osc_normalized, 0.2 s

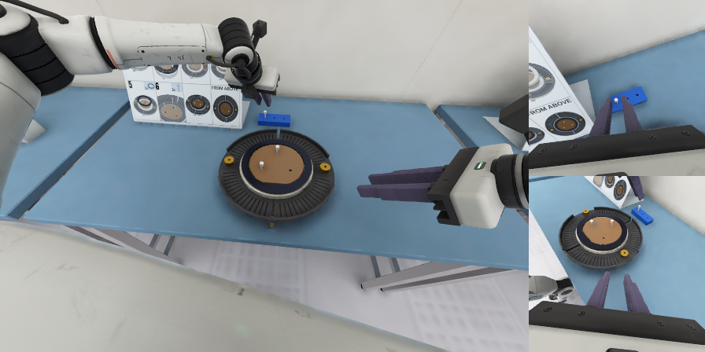R 397 -139 114, 37 53 -77, 82 -57 0, 33. L 675 165 101, 64 -4 -77, -5 -100 0, 22. Camera 142 20 413, 59 16 -79, 26 -97 0

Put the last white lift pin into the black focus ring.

[0.000, 0.000, 0.000, 0.000, 0.000, 0.000, 0.49, 0.060, 0.010, -0.064, 0.001, 0.001, 0.010, 0.65]
